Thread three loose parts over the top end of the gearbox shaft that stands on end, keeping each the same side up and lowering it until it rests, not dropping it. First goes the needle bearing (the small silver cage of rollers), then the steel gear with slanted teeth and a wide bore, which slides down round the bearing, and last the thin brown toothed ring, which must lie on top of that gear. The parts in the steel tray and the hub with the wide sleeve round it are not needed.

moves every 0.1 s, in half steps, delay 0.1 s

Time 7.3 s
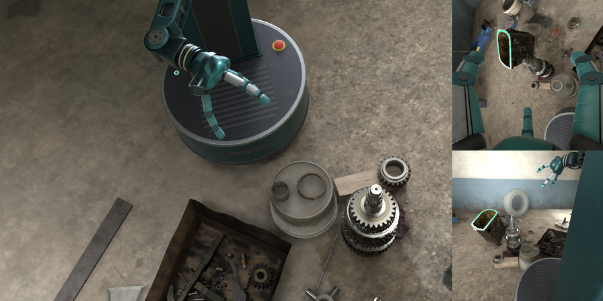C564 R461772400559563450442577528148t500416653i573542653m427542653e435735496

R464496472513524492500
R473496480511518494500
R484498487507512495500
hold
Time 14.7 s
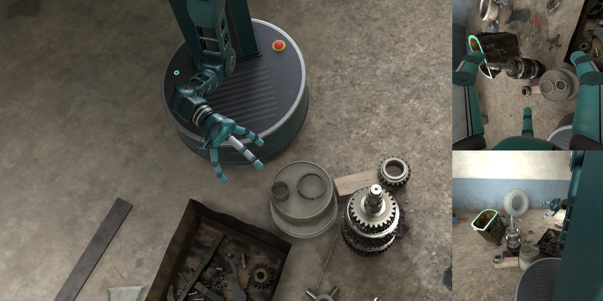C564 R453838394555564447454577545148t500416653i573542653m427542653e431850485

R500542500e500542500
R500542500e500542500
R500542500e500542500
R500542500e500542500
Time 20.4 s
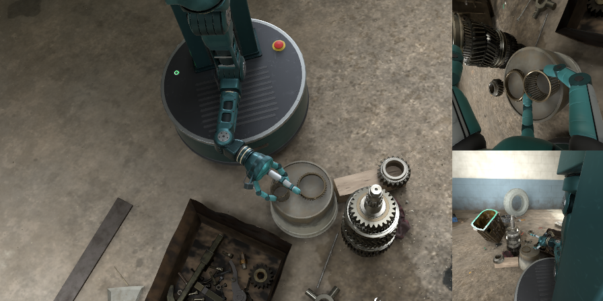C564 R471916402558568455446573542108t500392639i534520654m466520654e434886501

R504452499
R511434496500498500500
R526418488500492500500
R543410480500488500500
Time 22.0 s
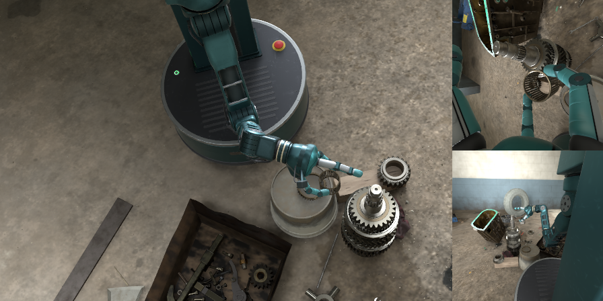C564 R511851384569569476435573523108t500392639i534520654m466520654e447872445

R541452486
R528468490
R513484494500500498500
hold
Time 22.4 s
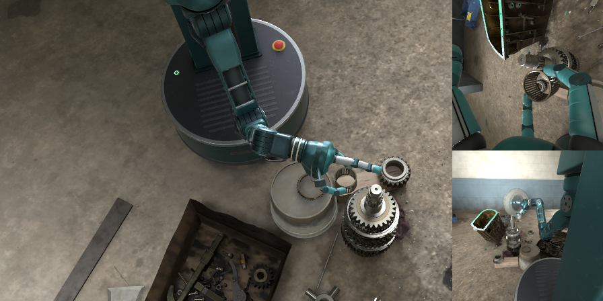C564 R521840381569569477435573521108t500392639i534520654m466520654e454864437

hold
R500500502
R502498500
R511490496
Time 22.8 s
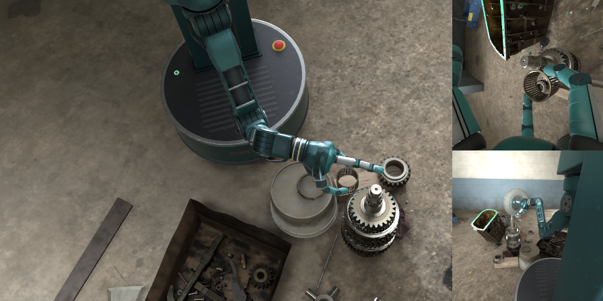C564 R521839380570568478435573521108t500392639i534520654m466520654e454864437

R522480491
R532474491
R538474488
R541480484
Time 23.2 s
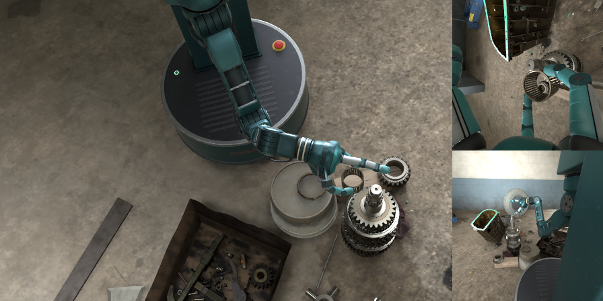C564 R525836379570568478435573521108t500392639i534520654m466520654e457860434

R545486484
R545494484
R545500484
R530518488
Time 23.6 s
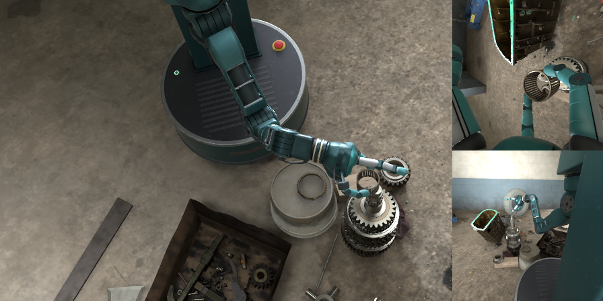C564 R536833375570568478435573521108t500392639i534520654m466520654e464854432

R517536494
R507546497
R502548500
R498550502
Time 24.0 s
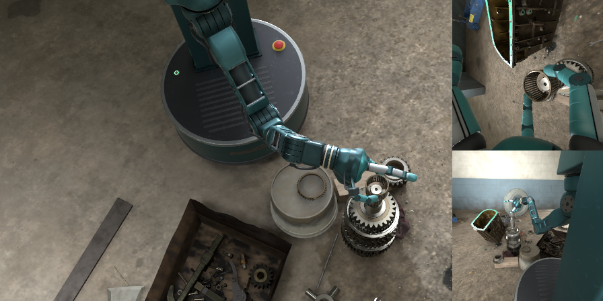C564 R540841373570568478435573521108t500392639i534520654m466520654e464858435

R498548500
R500542500
R500534500
R500528500
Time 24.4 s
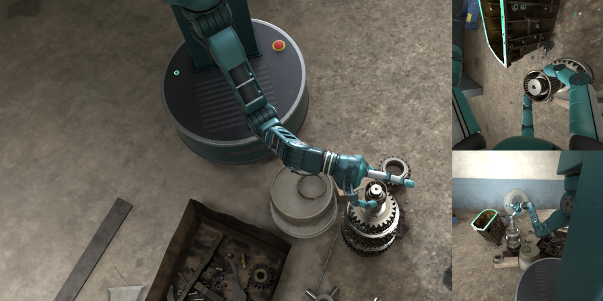C564 R539851374570568478435573521108t500392639i534520654m466520654e462862439

R498520500
R500510500
R500502500
hold
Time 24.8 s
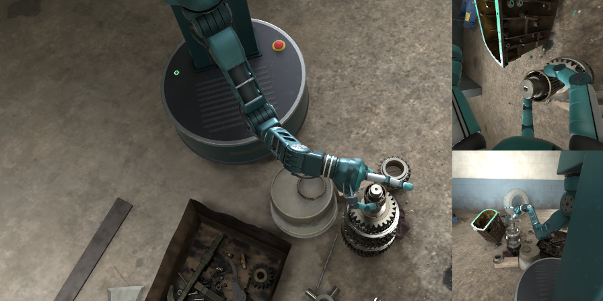C564 R539854374570568478435573521108t500392639i534520654m466520654e461863439

hold
R500500500498500502500
R500504502497500504500
R500508502497500504500
R498510500
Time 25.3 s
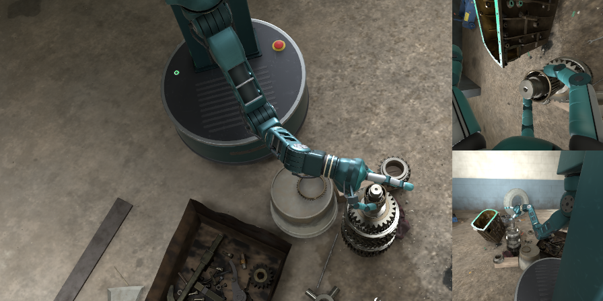C564 R539855374569569477434573520108t500392639i534520654m466520654e461863440

R500510500
R500510500
R500510502
R500514500
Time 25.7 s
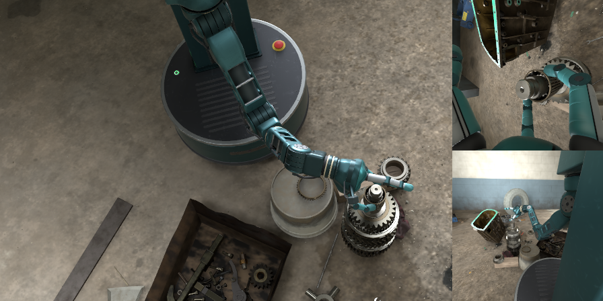C564 R539856374569569476434572520108t500392639i535520654m466520654e461864440

R500500500500500500500
hold
hold
hold
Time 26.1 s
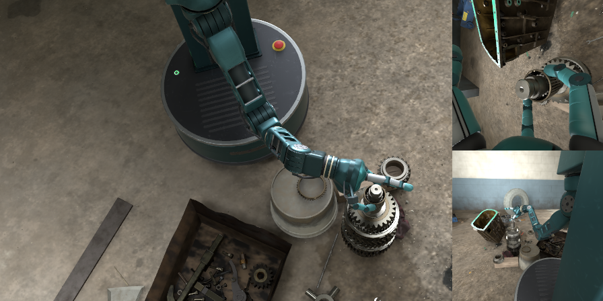C564 R539856374569569476434573520108t500392639i535520654m466519653e461864440

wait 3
R502502500
hold
R502502500
R504502501
hold
R502502502
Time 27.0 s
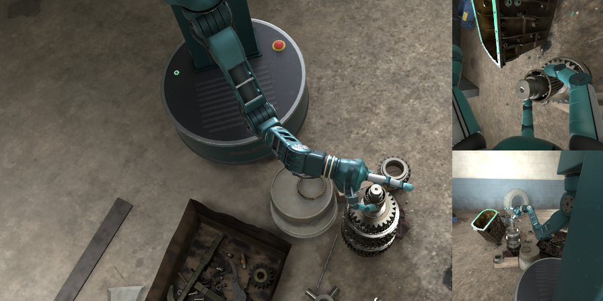C564 R540856374569569476434573520108t500392639i535520654m466519653e461864440

hold
R499502504
hold
R498502502
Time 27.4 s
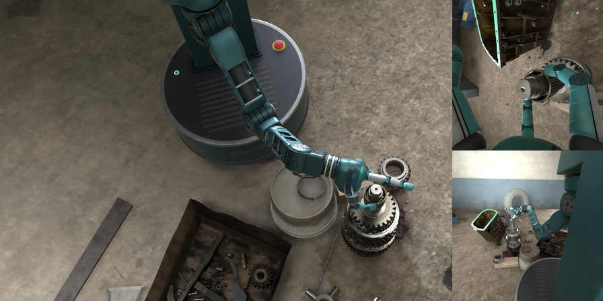C564 R540857374569569476434572520108t500392639i535520654m466520653e461864441

R498498500500500500500
R496498497
hold
R498500498
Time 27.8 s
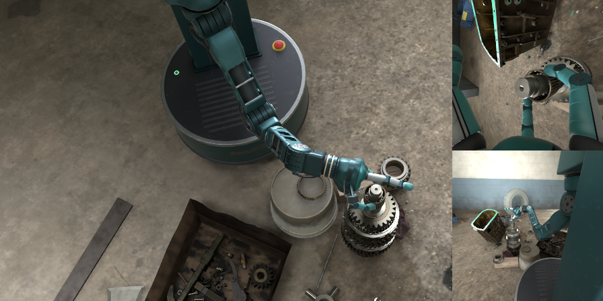C564 R539857374568569476434572520108t500392639i535520654m466520654e461864441

R501500496
R501498496
R501498496
R500498498
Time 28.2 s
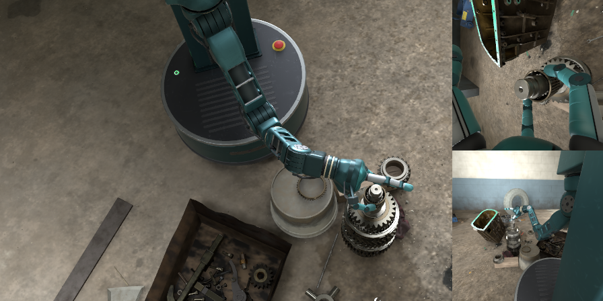C564 R539857374569569477434572520108t500392639i535520654m466520654e461864441

hold
R500498500
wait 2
R500502500
R500506500
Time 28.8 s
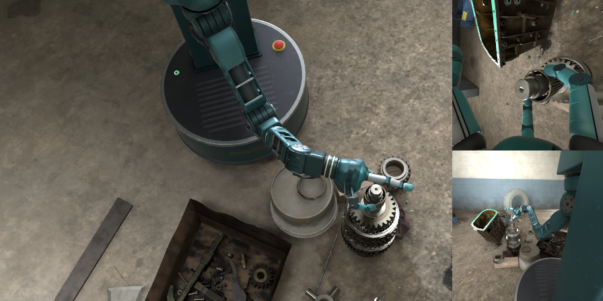C564 R540857374569569477434572520108t500392639i535520654m466520654e461864441

R500510500
R500510500
R500510500
R500510500
